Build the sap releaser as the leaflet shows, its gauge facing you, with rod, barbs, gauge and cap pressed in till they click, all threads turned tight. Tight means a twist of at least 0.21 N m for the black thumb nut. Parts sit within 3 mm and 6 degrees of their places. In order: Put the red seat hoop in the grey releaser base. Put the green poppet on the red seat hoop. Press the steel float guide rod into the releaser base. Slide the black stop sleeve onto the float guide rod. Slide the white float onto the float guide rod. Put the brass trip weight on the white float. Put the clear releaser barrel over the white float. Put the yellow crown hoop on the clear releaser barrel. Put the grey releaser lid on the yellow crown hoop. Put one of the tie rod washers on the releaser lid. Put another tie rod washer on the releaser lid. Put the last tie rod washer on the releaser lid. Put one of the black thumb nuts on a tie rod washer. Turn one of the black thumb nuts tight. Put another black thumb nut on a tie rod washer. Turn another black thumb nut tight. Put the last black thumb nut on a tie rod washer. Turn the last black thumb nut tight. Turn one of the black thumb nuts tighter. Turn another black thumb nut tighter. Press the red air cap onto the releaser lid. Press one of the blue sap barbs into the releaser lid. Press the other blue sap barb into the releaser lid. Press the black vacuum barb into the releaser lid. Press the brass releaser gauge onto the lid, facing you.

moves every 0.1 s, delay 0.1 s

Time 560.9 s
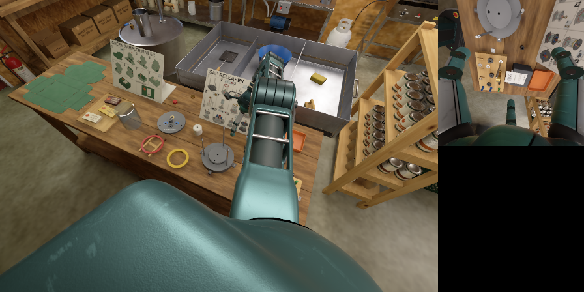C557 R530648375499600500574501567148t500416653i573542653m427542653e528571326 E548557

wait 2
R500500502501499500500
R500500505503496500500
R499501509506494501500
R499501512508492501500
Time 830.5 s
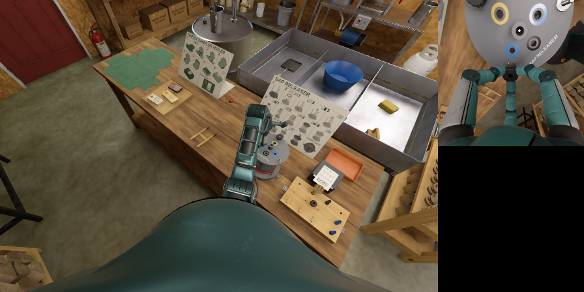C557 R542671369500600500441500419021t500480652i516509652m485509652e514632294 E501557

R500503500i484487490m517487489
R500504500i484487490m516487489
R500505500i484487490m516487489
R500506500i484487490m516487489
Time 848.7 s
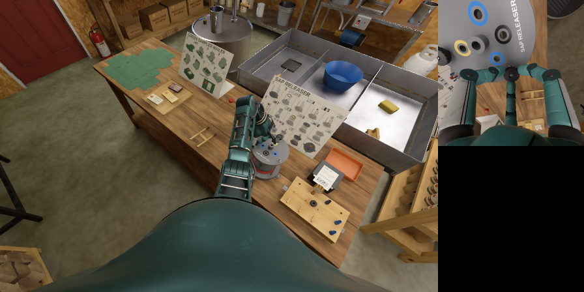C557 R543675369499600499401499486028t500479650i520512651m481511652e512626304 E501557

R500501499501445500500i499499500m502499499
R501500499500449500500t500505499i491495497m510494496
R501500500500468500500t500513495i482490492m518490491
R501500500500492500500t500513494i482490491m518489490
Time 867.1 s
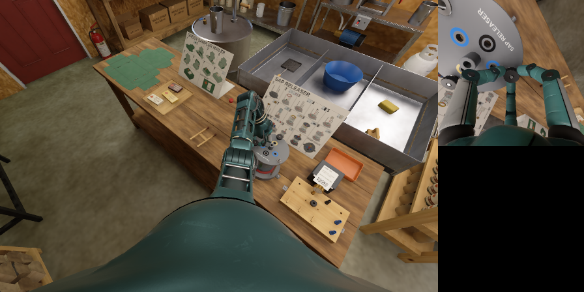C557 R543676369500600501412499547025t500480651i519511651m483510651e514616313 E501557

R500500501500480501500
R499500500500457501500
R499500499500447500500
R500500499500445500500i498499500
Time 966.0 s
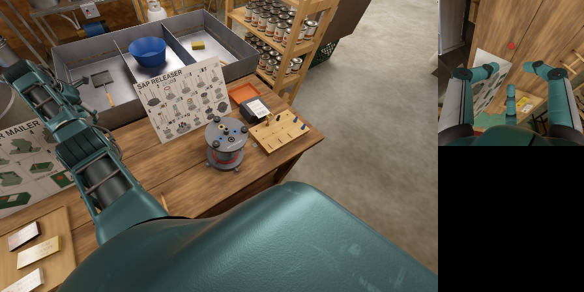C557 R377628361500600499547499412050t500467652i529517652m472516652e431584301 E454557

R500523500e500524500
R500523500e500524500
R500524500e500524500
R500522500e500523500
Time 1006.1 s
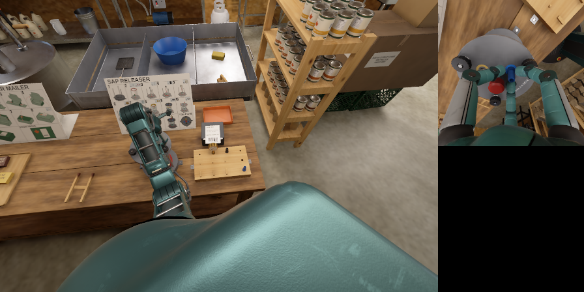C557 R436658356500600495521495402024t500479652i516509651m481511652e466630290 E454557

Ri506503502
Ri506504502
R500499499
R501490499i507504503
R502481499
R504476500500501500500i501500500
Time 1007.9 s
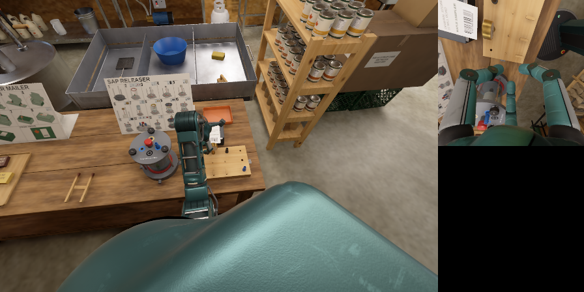C557 R484660351500600498478498402032t500476652i522512653m479512652e487639281 E454557

R554525494501513499500
R553525494501513499500
R552524494501513499500
R549522494501513499500
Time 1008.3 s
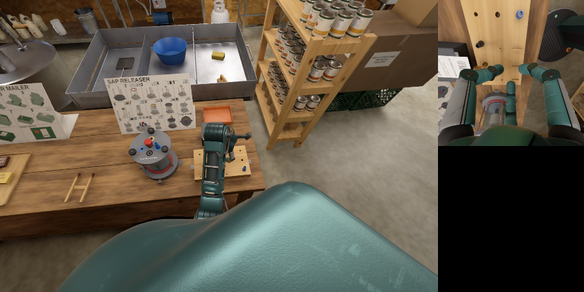C557 R508670348500600499458499409032t500476652i522512653m479512652e494642274 E454557

R544520495501511499500
R535518496501509499500
R526517497501507500500
R515516499
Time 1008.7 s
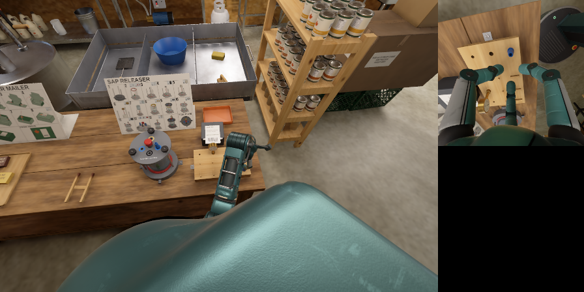C557 R527679346500600500444500417032t500476652i522512653m479512652e499643271 E454557

R506514500500501499500
R501508500
hold
R499500500
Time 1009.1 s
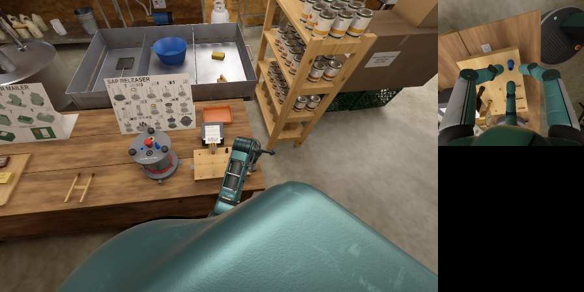C557 R531685346500600500441500419032t500476652i522512653m479512652e500643271 E454557

hold
R500501500
R499507500
R499513501
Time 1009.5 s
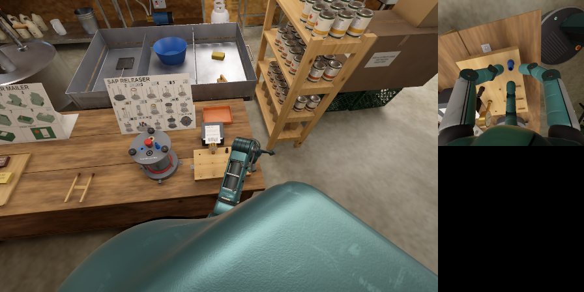C557 R531686346500600500441501419032t500476652i522512653m479512652e500643270 E454557

R499516501
R499516500
R500514499
R500511500
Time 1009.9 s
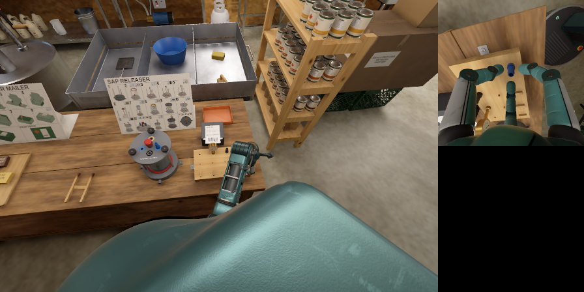C557 R530693346500600500441500419032t500476652i522512653m479512652e499643269 E454557

hold
hold
R500500500
Rt500505500i495497499m504498500
hold
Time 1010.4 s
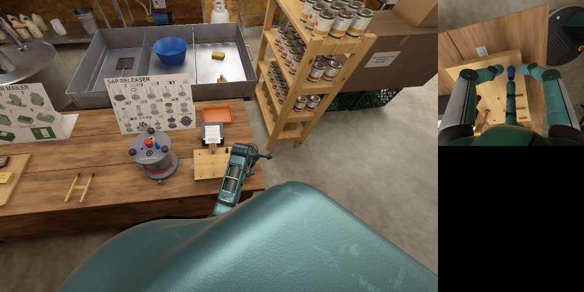C557 R530695346500600500441500419032t500476652i522512653m479512652e499643269 E454557

Rt500505500i495497500m504498500
Rt500505500i496498500m504498500
Rt500505500i496498500m504498500
Rt500505500i495497500m504498500
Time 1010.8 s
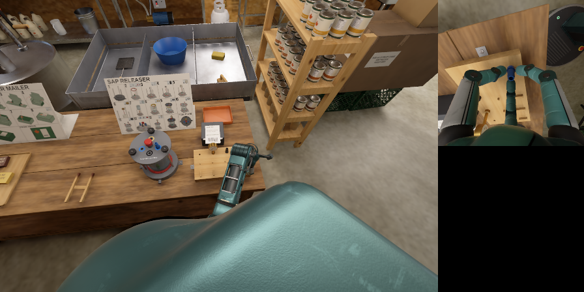C557 R530695346500600500441500419020t500482652i516509653m484509652e499643269 E454557

Rt500505500m504498500
Rt500505500i495497500m504498500
Rt500499500i499500500m504498500
Rt500506497i492495495m507496496
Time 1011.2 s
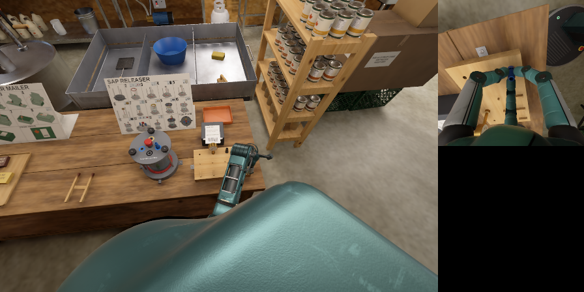C557 R530695346500600500441501419011t500488653i512507653m488507653e499643269 E454557

Rt500518489i478487484m521488485
Rt500523486i472484479m526485479
Rm525485481
Ri474485480
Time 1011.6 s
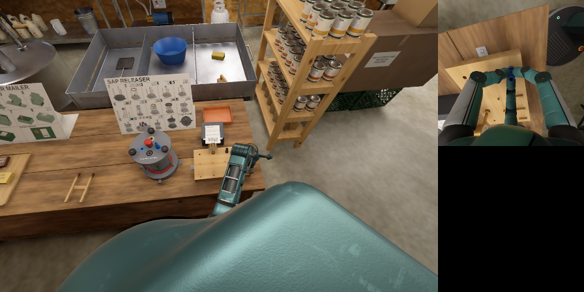C557 R530695346500600500441500419007t500489652i511506652m490506652e499643269 E454557

hold
hold
R500489500
R499479500
R492477500500499501500
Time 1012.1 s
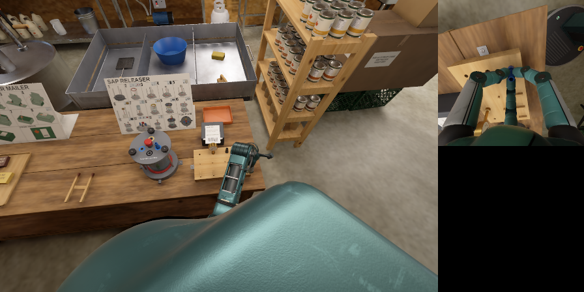C557 R530692346500600500441501419007t500489652i510506652m490506652e499643269 E454557

R484479501499498501500
R471478502499497500500
R460477504500495500500
R452475504500493500500t500522487i473483479m526484480
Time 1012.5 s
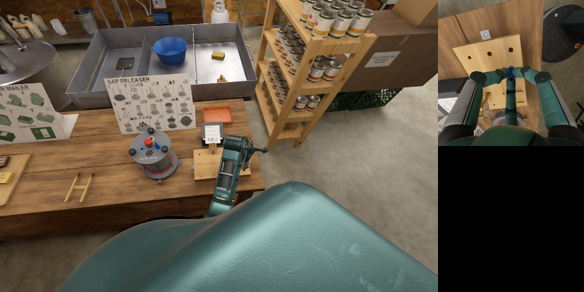C557 R521682347500600500444500417007t500489652i510506652m490506652e498643270 E454557

R448473504499493501500t500525484i470482475m529483476
R446472504499493501500t500527482i467480471m532481472
R446472504499493501500t500529480i466479469m533480470
R446472504499493501500i466479469
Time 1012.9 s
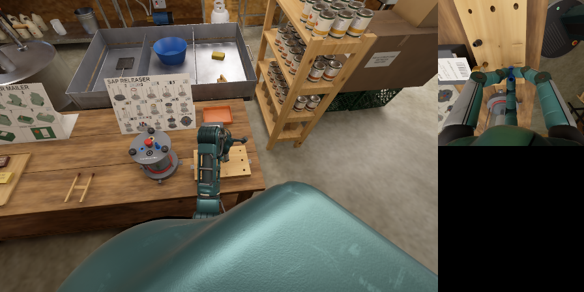C557 R499670348500600500453500412006t500489651i510506652m490506651e492642273 E454557

R446471504499493501500i466479469
R446472504499493501500
R446472504499493501500
R446472504500492501500t500526482i468481472m531482473
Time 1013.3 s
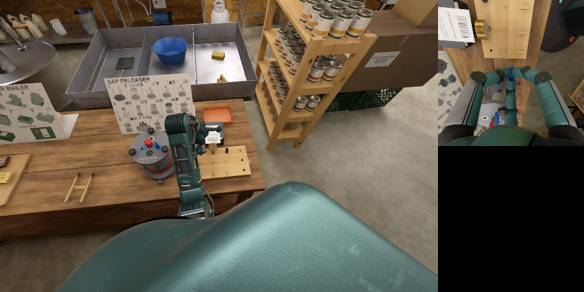C557 R475658350499600499463499407006t500489651i510506652m490506651e483639281 E454557

R446472504500492501500t500521487i474484480m525485480
R445473504499493501500t500520488i475484481m525485481
R444475504499493501500i475484481m525485481
R445478504500492501500i475484481
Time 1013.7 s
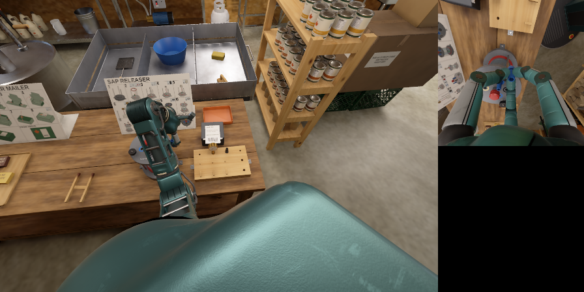C557 R452646352499600498473498404007t500489651i510506652m490506651e471632289 E454557

R446482504500492501500
R449490504500493501500
R452499504500494501500
R462508503500495501500t500522487i473483479m526484480
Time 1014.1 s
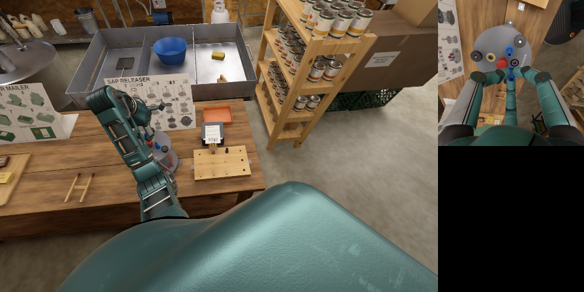C557 R429640354499600498485497401007t500489652i510506652m490506651e458623294 E454557

R472514502500496501500t500525484i470481475m529482476
R485522501t500527482i467480471m532481472
R495526501i468480472m531481473
R500523500t500524485i471482476m528483477
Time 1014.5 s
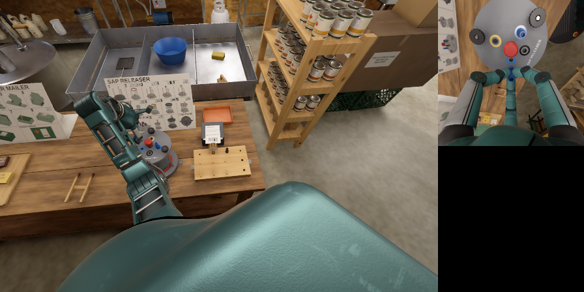C557 R418647354498600497489497401006t500489651i510506652m490506651e452620293 E454557

R501517500t500520488i475484481m524485482
R500509500i475484481
R500504500i475484481m525485481
R500500500i475484481m525485481
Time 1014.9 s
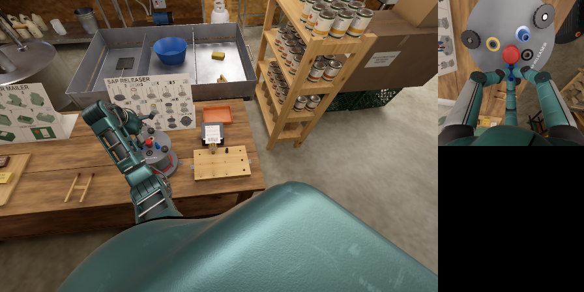C557 R418654354498600497489497401007t500489652i510506652m490506651e454623291 E454557

Ri475484480m525485481
R501500500501500500500i475484480m525485481
R500501499502500499500i475484481m525485481
R500502498502500498500i475484481m525485481
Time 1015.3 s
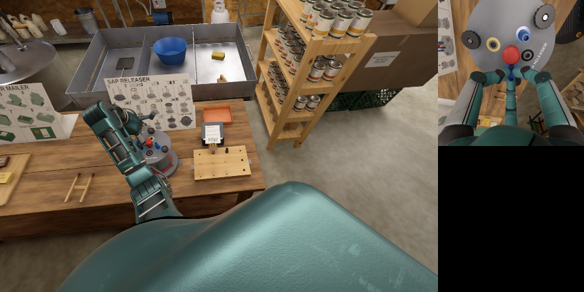C557 R418654354498600498489498401007t500489652i510506652m490506651e454623291 E454557

R500502498502500498500i475484481m525485481
R500501499i475484481m525485481
R500502500i475483481m525485481
R500503500i475483481m525485481
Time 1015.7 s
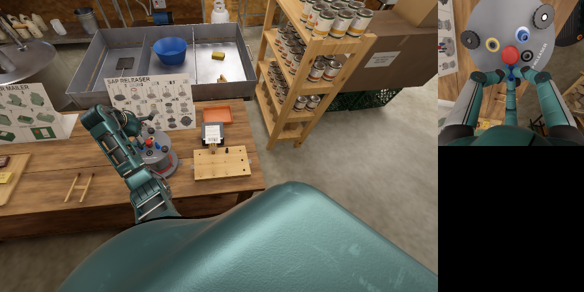C557 R418654354500600501489501401007t500489652i510506652m490506651e454624289 E454557

R500504500i475483481m525485481
R500504500i475483480m524485481
R500504500i475483480m524485481
R500503500i475483481m524485481
